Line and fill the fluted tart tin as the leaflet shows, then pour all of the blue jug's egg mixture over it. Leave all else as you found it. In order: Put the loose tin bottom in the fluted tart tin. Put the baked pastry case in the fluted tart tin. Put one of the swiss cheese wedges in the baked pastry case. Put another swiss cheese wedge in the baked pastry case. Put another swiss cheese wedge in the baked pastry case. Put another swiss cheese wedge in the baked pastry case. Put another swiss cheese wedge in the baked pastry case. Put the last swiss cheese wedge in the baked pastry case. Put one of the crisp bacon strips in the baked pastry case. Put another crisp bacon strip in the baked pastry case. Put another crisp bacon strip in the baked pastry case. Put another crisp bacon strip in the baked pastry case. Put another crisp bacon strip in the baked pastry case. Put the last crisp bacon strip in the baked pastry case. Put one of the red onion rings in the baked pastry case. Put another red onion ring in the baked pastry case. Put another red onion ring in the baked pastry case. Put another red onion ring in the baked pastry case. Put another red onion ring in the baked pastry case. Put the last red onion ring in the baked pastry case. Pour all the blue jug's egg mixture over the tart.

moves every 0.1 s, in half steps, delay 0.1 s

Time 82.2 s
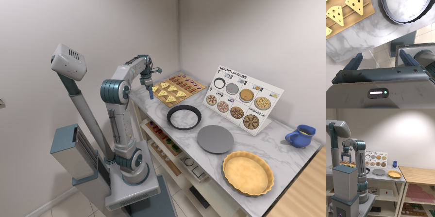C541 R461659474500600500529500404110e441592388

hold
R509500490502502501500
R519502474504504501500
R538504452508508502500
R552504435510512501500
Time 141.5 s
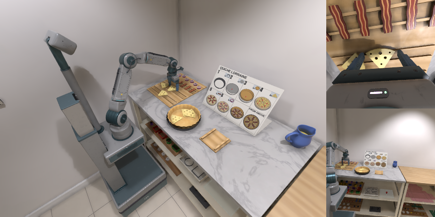C541 R503701545500600500554500416098e431611503

hold
R500500500500500500486
hold
hold
hold
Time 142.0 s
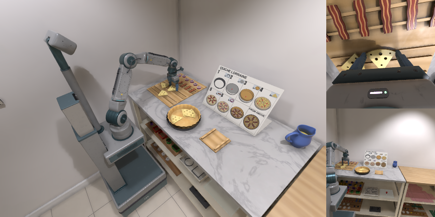C541 R503701545501600500554500416087e431611503

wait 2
R501478498
R500456494500496500500
R502452476502486499500
R503464457502474499500
R503478443504466499500
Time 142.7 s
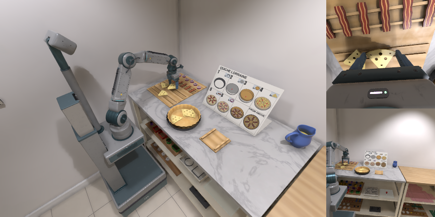C541 R503695544501600500557500418087e430608500

R502484438505462497500
R502486436505462497500
R504486437503462497500
R504488437503462497500
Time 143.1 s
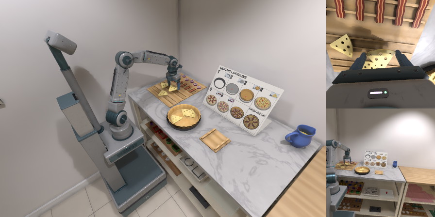C541 R503691532502600504576501434087e429602490

R504490437505462497500
R502490436505462497500
R502490436505462497500
R502492436504462499500
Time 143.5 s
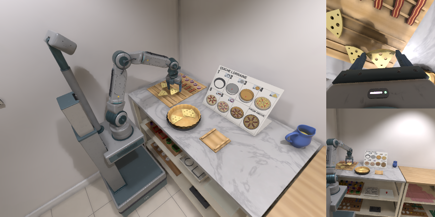C541 R504689519502600508590501457087e427598480

R502492436504462499500
R502494438504460499500
R502494438505460497500
R502498436504462499500
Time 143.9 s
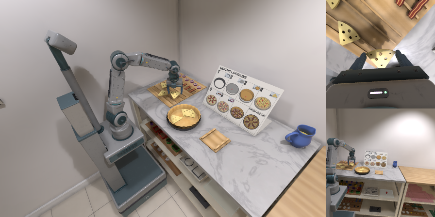C541 R505687506501599511599501483087e426596473

R502498436506462500500
R502500436506462502500
R500500436506460502500
R502502436504460499500
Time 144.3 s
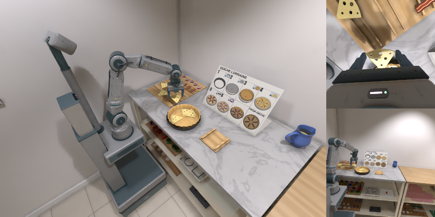C541 R505687493497599515600501510087e426595467

R500502436504462499500
R500502436504462501500
R502502436506462502500
R503502441506464502500
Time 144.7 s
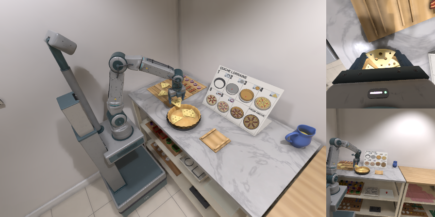C541 R505687481493598517593501536087e428595464

R501502449504468501500
R500502463502476501500
R500502475502484501500
R500500485
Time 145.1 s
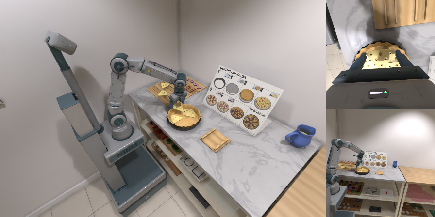C541 R506688470488598518583500556087e431595461

hold
hold
hold
hold
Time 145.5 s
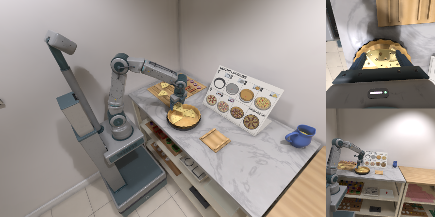C541 R505688468487598518581500559087e432596461

hold
hold
R499500502
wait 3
R500518500
R500534500502500501500
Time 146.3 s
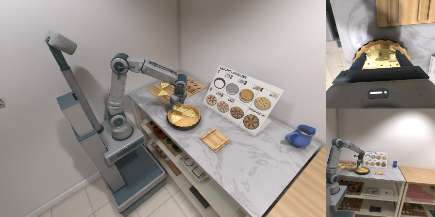C541 R505688468487598518581500559087e431595461

R500542500
R500538500502500501500
R500532500e515508512
R500524500
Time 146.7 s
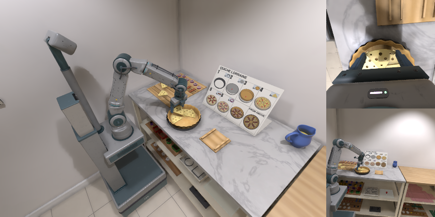C541 R505695469486597519581500559087e435597462

R500514500
R498506499500500500514
hold
R500500500500500500487
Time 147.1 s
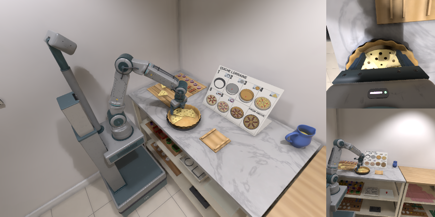C541 R505699468486597519581500559101e436598463

hold
hold
hold
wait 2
R500480500
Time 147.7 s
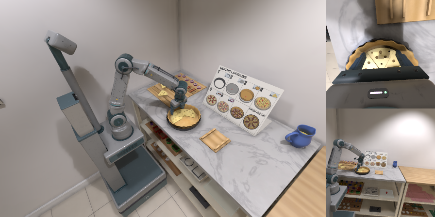C541 R505699468486597519581500559088e436598463

R502460501
R510448503499498498500
R524456504493498496460
R545480508486496490460
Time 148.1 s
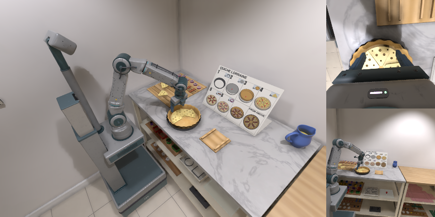C541 R507691469487597518581499559088e434597462

R561506510481494487460
R565520511479492484460
R558520509483494487460
R540514506487496488488
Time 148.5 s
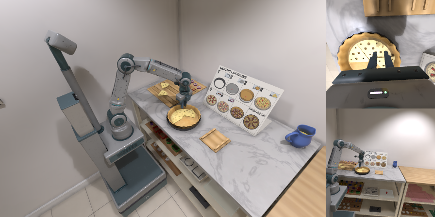C541 R518692471496600505578500563007e438599466

R528510503492498492500
hold
hold
R500500500498500499500
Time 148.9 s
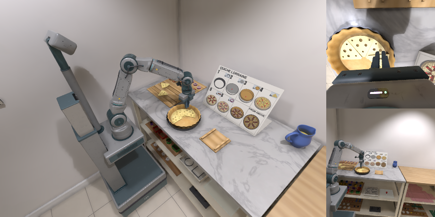C541 R523693471500600501577500564006e441601469

hold
hold
hold
R500514500
R502528501
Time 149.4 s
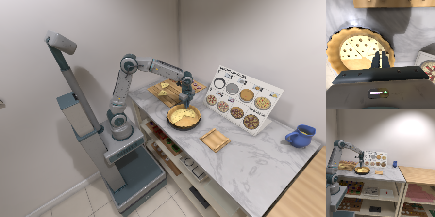C541 R523693471500600500577500564006e441601469

R502532501
R502524499
R501518498
R500516500
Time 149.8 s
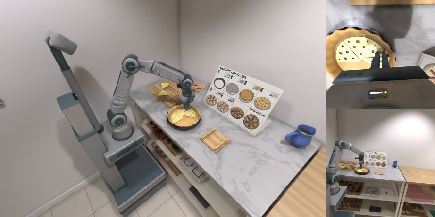C541 R523699471500600500577500564006e443602470

hold
hold
hold
R503500495500502500500
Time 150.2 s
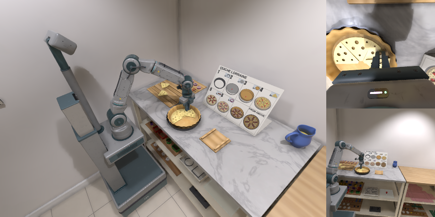C541 R523701471500600500577500564006e444602471

R506500491
R507500487500502500500
R506500487500502500500
R505500489500504500500
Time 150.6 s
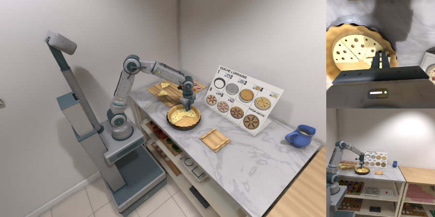C541 R524701470500600500578500563006e445603470

R505500489500504500500
R505500489500504500500
R506500487500504500500
R506500487500504500500
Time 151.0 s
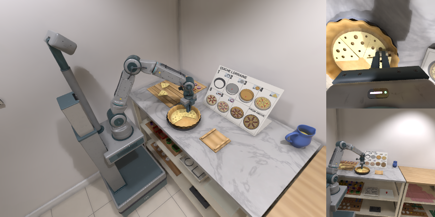C541 R525701467500600500580500561006e446603470

R506500487500504500500
R505498489
R504498493
R501500496
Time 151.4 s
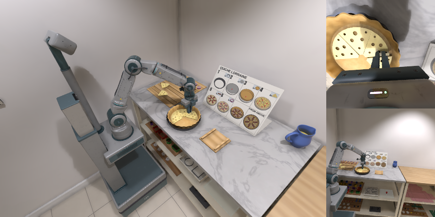C541 R526701465500600500581500559006e447603469

hold
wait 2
R507496487
R515492473
R522494464
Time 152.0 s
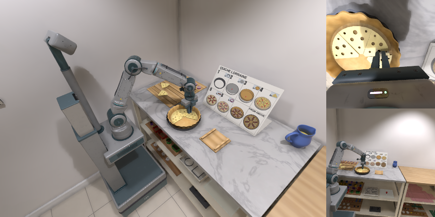C541 R527701464500600500581500559006e447604469

R519500466e519510497
R515508475
R510510484
R504508493
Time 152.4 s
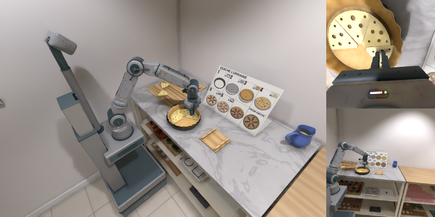C541 R531700458500600500581500559006e450605468

hold
R500500500
hold
hold
hold
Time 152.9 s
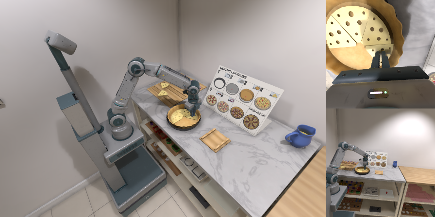C541 R531701457500600500581500559006e451606467

R500502500
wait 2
R500502500
hold
R500504500
hold
R498502499
R496502499
R497502497
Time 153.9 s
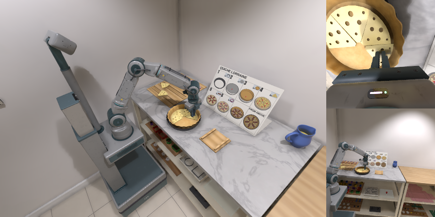C541 R531702457500600500581500559006e451606467

R495502497
R495502497
R495502497
R497502497
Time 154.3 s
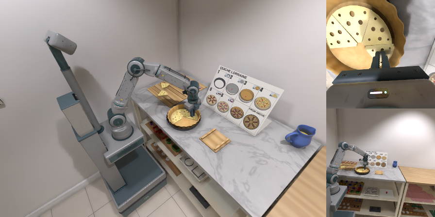C541 R531702456500600500581500559006e451606467

hold
hold
hold
R498480499
R497458505
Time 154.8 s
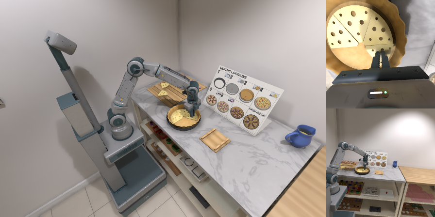C541 R530702456500600500581500559006e451605467

R489444524
R479450548500500500540
R468466574500500500540
R459480593500500500540
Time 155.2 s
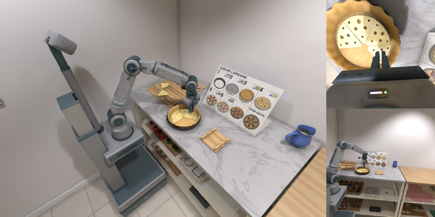C541 R528693460500600500581500559013e445602467

R454488602500498500540
R454490604500498500540
R454492602502500501517
R454494602
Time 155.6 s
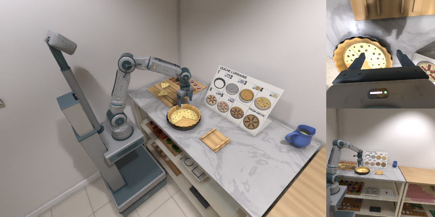C541 R520689480501600500580500559093e437599470

R454494602499498502500
R454494602e476500529
R456496604
R456498602
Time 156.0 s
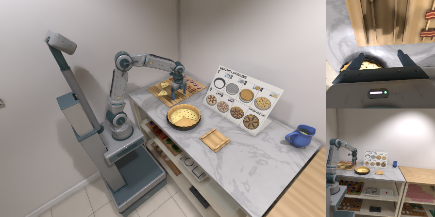C541 R510688500500600500580500560099e431598475

R456500602
R454502602
R454504604500498500500
R454504602
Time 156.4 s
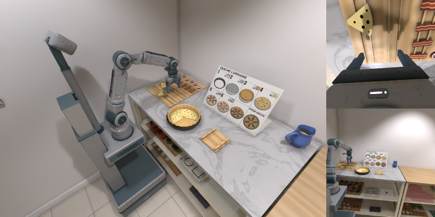C541 R501688521500600500580500560099e428599481

R454506602
R457506600
R458508596502498501500e492518547
R462506589
